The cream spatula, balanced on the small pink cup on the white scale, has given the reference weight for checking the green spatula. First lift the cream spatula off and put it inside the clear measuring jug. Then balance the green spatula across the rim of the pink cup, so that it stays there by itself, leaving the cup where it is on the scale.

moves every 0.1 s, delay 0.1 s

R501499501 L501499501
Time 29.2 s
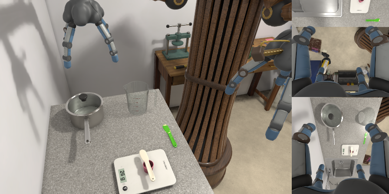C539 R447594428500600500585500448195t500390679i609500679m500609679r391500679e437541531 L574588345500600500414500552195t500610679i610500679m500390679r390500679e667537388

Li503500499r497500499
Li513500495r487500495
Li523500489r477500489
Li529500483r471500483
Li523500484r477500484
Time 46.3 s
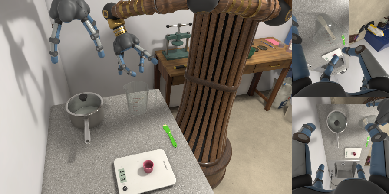C539 R434594436500600500585500448195t500390679i609500679m500609679r391500679e435542538 L488640466538583459573500569024t500522679i646500658m500478679r354500657e546551441

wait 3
Lt500501500
Lt500513505m500488505
Lt500541509m500459508
Lt500566505m500432504
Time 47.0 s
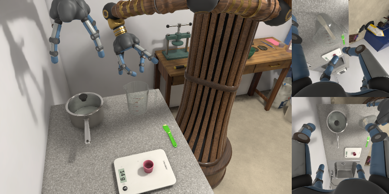C539 R434594436500600500585500448195t500390679i609500679m500609679r391500679e435542538 L488639466538583459573500569029t500524680i646500658m500476680r354500657e546551441

Lt500562499m500429497
Lt500546493m500447492
Lt500525493
Lt500514495
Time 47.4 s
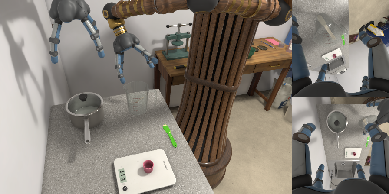C539 R434594436500600500585500448195t500390679i609500679m500609679r391500679e435542538 L488639466538583459573500569175t500596684i646500658m500401683r354500657e546551441

hold
hold
hold
L506500495502501501500t500494500m500502500
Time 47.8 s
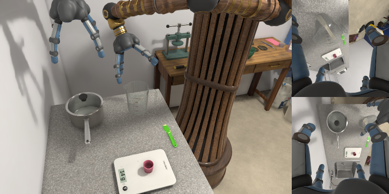C539 R434594436500600500585500448195t500390679i609500679m500609679r391500679e435542538 L488639466538583459573500569195t500610679i646500658m500391679r354500657e546551441

L512501488504503502500t500486500m500508500
L517502481505505503500m500511500e519492473
L520502477506506504500t500491500m500511500e524489469
L522502475508506504500t500494500m500510499e529492464
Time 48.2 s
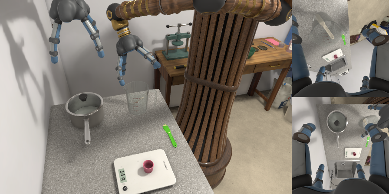C539 R434594436500600500585500448195t500390679i609500679m500609679r391500679e435542538 L492641461534586461576499565180t500598679i646500658m500398679r354500657e551549433

L523503474508507504500m500510499e532496462
L523504473508507505500t500495500m500511500e535497463
L523503474508507505500t500494500m500512500e537499464
L523503473508507504500t500493500m500513500e538500466
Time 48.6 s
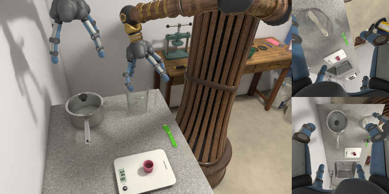C539 R434594436500600500585500448195t500390679i609500679m500609679r391500679e435542539 L501643449524592469583497556161t500591679i646500658m500411679r354500657e566545416

L523503473508507504500t500493500m500512500e539502468
L523504473508507504500t500493500m500512500e541503470
L523505473508507504500t500493500m500512500
L522506475508507504500t500492500m500512500
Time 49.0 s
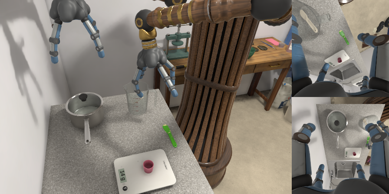C539 R434594436500600500585500448195t500390679i609500679m500609679r391500679e435542539 L510645437515596478589497546137t500583679i646500658m500426679r354500657e584544401

L520508477508507505500t500491500m500512500
L518510479508507505500t500491500m500512500e539513479
L517512480508507504500t500491500m500512500
L516514481507506504500t500489500m500512500
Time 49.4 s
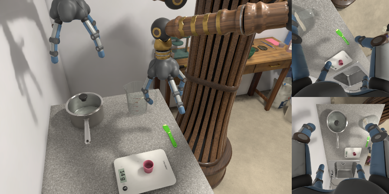C539 R434594436500600500585500448195t500390679i609500679m500609679r391500679e435542539 L518649426506599489594498535113t500572679i646500658m500440679r354500657e603548390

L515518483505505503500t500488500m500512498
L515523484503503502500t500488500m500512494
L513527486502501501500t500488500m500511490e513518493
L510530490501501501500t500488500m500511487e505517496
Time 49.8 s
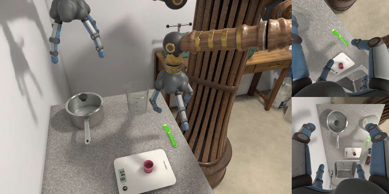C539 R434594436500600500585500448195t500390679i609500679m500609679r391500679e435542539 L524657418502600497596499527084t500558679i646500658m500454677r354500657e616557383

L507532493t500488495m500512489
L505533496t500487490m500505494
L504532497501500501500t500489488m500504498
L504532499501501501500t500488489m500503500e499521498
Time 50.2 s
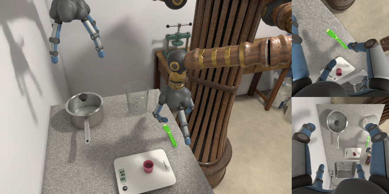C539 R434594436500600500585500448195t500390679i609500679m500609679r391500679e435542539 L526672415501600498597499526055t500542674i646500658m500468663r354500657e618565382

L503530499t500491495m500503498r501500501e497518499
L502525499t500496500i496500504m500510494r505500504e495518500
L502521499t500504502i501500500m500501500r500500501e497516500
L503516500500501501500t500501498e499513500
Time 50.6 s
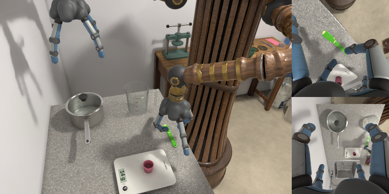C539 R434593436500600500585500448195t500390679i609500679m500609679r391500679e435542539 L527685414501600500597500525039t500531665i645500658m500472661r355500658e617573381

L502511500t500499497e499510500
L502505500t500496497e499505500
Lt500497499
hold
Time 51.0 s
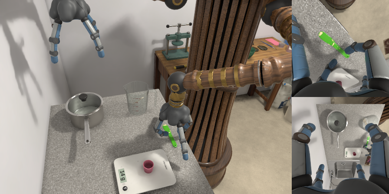C539 R434593436500600500585500448195t500390679i609500679m500609679r391500679e435542539 L527691414500600500597500524040t500531663i646500658m500471663r355500658e617577381

Lt500499500
L501500500t500497500m500503500
L501504500t500498499i500500499m500503499
L502509500t500495497i497500502m500509495r505500504
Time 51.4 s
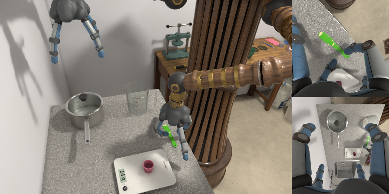C539 R434594436500600500585500448195t500390679i609500679m500609679r391500679e435542539 L527691413500600500597500524036t500528663i646500658m500472663r355500658e617577381

L502511500t500499499i501500499m500502499r499500500
L501511500t500496498i501500499m500506497r503500503
L501511501501500500500t500501502i506500495m500497503r497500498
L502511501t500500501i504500497m500501500r501500500
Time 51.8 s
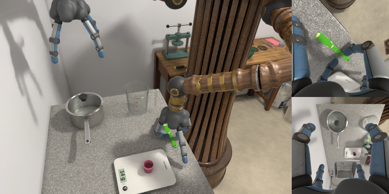C539 R434594436500600500585500448195t500390679i609500679m500609679r391500679e435542539 L527696413500600500597500524027t500524661i641500662m500478660r356500659e616580381

L502510500t500501502i505500496m500496503r498500498e496505501
L501508500e496503501
L501504500e497505501
Lt500501501
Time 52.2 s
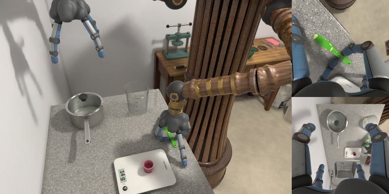C539 R434593436500600500585500448195t500390679i609500679m500609679r391500679e435542539 L527700413500600501597500524029t500525662i645500659m500476662r354500657e615583381

Li502500498
R502499500 Lm500498501
Lt500498501i502500498m500501501
Lt500496501m500504501
hold
Lt500496501i502500498m500504501
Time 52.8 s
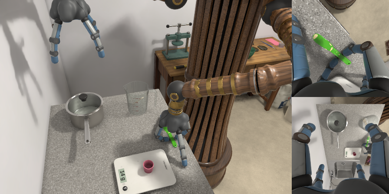C539 R434594436500600500585500448195t500390679i609500679m500609679r391500679e435542539 L527700413500600501597500524027t500523662i644500659m500477662r354500657e615583381

Lt500496501m500504501
Lt500496501m500504501
Lt500496501m500504501
Lt500496501m500504501
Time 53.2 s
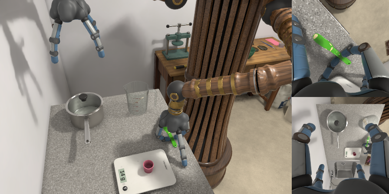C539 R434594436500600500585500448195t500390679i609500679m500609679r391500679e435542539 L527700413500600501597500524015t500517662i643500660m500482662r354500657e615583381

Lt500500499m500501500
L502502501t500499498i501500499m500503497r504500504
Lt500498497i496500503m500504496r507500506
Li494500505m500504497r507500506
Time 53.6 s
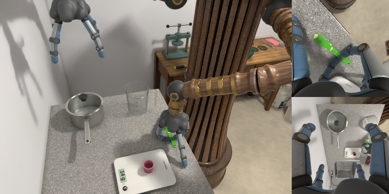C539 R434594436500600500585500448195t500390679i609500679m500609679r391500679e435542539 L527700413500600501597500524013t500516662i643500660m500484662r354500658e615583381

Lt500497499i494500505r508500506
Li495500504m500504499r508500506
Li495500504
L502500500i495500504r508500506
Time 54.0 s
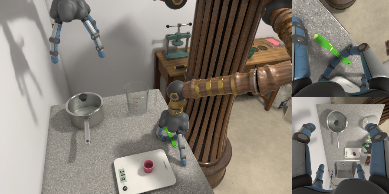C539 R434593436500600500585500448195t500390679i609500679m500609679r391500679e435542539 L527700413500600501597500524012t500516662i638500665m500484662r360500663e615583381

L502494500
L502487499499500500500i495500503m500504497r508500506
L499483495r508500505
L496481490m500505497r507500504
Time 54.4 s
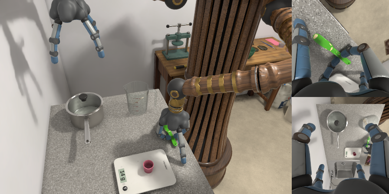C539 R434594436500600500585500448195t500390679i609500679m500609679r391500679e435542539 L527697413500600500597500524011t500515662i631500670m500484663r368500669e616581381

L491480480e497491500
Re500502495 L486479470r505500503e494491501
L482480465r505500503e492494502
L480482462e489498503
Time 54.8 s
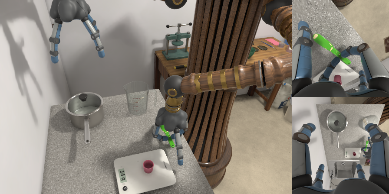C539 R434594436500600500585500448195t500390679i609500679m500609679r391500679e435542539 L522688402500600500597500524011t500516662i626500673m500484663r375500673e616576381

L479484460e488503503
L480489459e483506504
L480493458e480508505
L480498459e477512506
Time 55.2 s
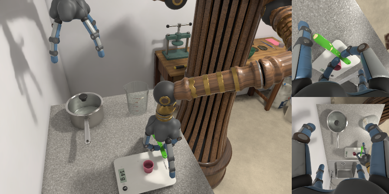C539 R434593436500600500585500448195t500390679i609500679m500609679r391500679e435542539 L511682384500600501597499524011t500516662i626500673m500484663r378500674e611576382

Re500503494 L481499461e476512508
L484500467e476513508
L487499475e480509508
L492499482e483508506
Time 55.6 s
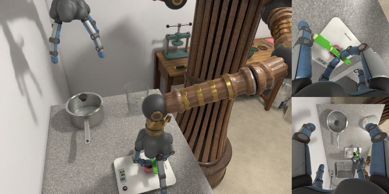C539 R434594436500600500585500448195t500390679i609500679m500609679r391500679e435542539 L502682368501600501597499524011t500516662i626500673m500484663r378500675e602580386

L498500491
hold
L501497500
hold
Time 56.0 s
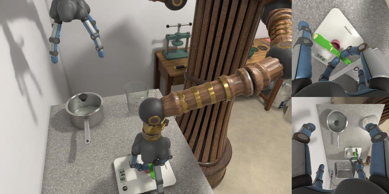C539 R434593436500600500585500448195t500390679i609500679m500609679r391500679e435543539 L501681364500600500597500524011t500516662i626500673m500484663r378500675e599581387

hold
hold
L501503501
L501506501
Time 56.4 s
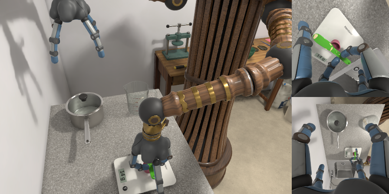C539 R434594436500600500585500448195t500390679i609500679m500609679r391500679e435543539 L500682364500600500597500524011t500516662i626500673m500484663r378500675e599581387

L501507500
L502507500
L502507500
L501506500
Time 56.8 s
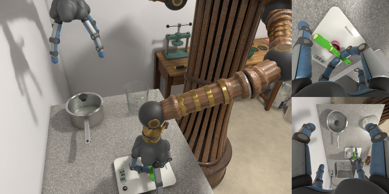C539 R434594436500600500585500448195t500390679i609500679m500609679r391500679e435543539 L500685364500600500597500524011t500516662i626500673m500484663r378500675e599584387

L501503501
hold
hold
Lt500498499i505500497m500504497
